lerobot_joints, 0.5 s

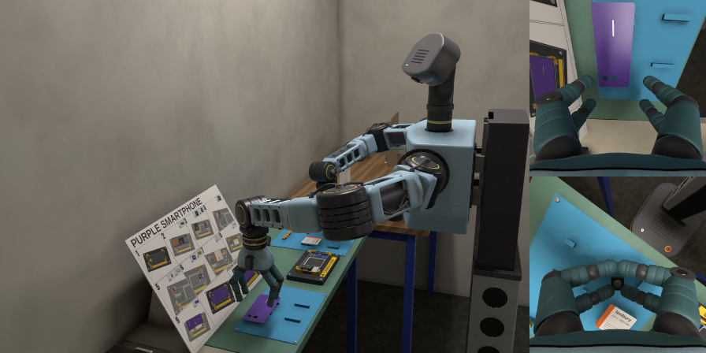R joints 77 48 -95 114 -95 95 123, 354 -191 840, -25 -17 -95, -57 82 0, 0, tips 19 -7 108, 19 7 108, -19 11 110, -19 -12 110. L joints 106 74 -120 111 -91 75 -142, 428 341 874, 0 0 -100, -100 -4 0, 63, tips 19 40 131, 19 -40 131, -19 -40 131, -19 40 131. Torso joints 671. Base. Camera -43 1345 1512, 38 -88 -29, -92 -39 -4
{"right_j1.pos": 77.0, "right_j2.pos": 47.7, "right_j3.pos": -95.4, "right_j4.pos": 114.3, "right_j5.pos": -95.0, "right_j6.pos": 94.7, "right_j7.pos": 123.3, "right_grip.pos": 0, "right_thumb_x.pos": 18.5, "right_thumb_y.pos": -7.3, "right_thumb_z.pos": 108.1, "right_index_x.pos": 18.6, "right_index_y.pos": 6.8, "right_index_z.pos": 107.8, "right_middle_x.pos": -18.6, "right_middle_y.pos": 11.0, "right_middle_z.pos": 109.9, "right_ring_x.pos": -18.6, "right_ring_y.pos": -11.7, "right_ring_z.pos": 110.1, "left_j1.pos": 106.0, "left_j2.pos": 73.7, "left_j3.pos": -119.7, "left_j4.pos": 111.0, "left_j5.pos": -91.1, "left_j6.pos": 74.7, "left_j7.pos": -141.6, "left_grip.pos": 57, "left_thumb_x.pos": 18.6, "left_thumb_y.pos": 40.1, "left_thumb_z.pos": 130.9, "left_index_x.pos": 18.6, "left_index_y.pos": -39.5, "left_index_z.pos": 131.1, "left_middle_x.pos": -18.6, "left_middle_y.pos": -39.6, "left_middle_z.pos": 131.1, "left_ring_x.pos": -18.6, "left_ring_y.pos": 39.8, "left_ring_z.pos": 131.1, "t1.pos": 671.4, "forward.pos": 0.0, "left.pos": 0.0, "turn_left.pos": 0.0}

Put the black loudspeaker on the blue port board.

{"right_j1.pos": 80.2, "right_j2.pos": 17.7, "right_j3.pos": -98.8, "right_j4.pos": 105.1, "right_j5.pos": -100.5, "right_j6.pos": 97.9, "right_j7.pos": 96.2, "right_grip.pos": 0, "right_thumb_x.pos": 18.5, "right_thumb_y.pos": -5.6, "right_thumb_z.pos": 108.0, "right_index_x.pos": 18.6, "right_index_y.pos": 6.0, "right_index_z.pos": 107.7, "right_middle_x.pos": -18.6, "right_middle_y.pos": 7.1, "right_middle_z.pos": 108.1, "right_ring_x.pos": -18.6, "right_ring_y.pos": -7.6, "right_ring_z.pos": 107.8, "left_j1.pos": 106.1, "left_j2.pos": 73.8, "left_j3.pos": -119.7, "left_j4.pos": 111.1, "left_j5.pos": -91.2, "left_j6.pos": 74.7, "left_j7.pos": -141.6, "left_grip.pos": 57, "left_thumb_x.pos": 18.6, "left_thumb_y.pos": 39.5, "left_thumb_z.pos": 130.9, "left_index_x.pos": 18.6, "left_index_y.pos": -39.1, "left_index_z.pos": 131.1, "left_middle_x.pos": -18.6, "left_middle_y.pos": -39.2, "left_middle_z.pos": 131.0, "left_ring_x.pos": -18.6, "left_ring_y.pos": 39.4, "left_ring_z.pos": 131.0, "t1.pos": 671.6, "forward.pos": -0.1, "left.pos": 0.1, "turn_left.pos": 0.0}
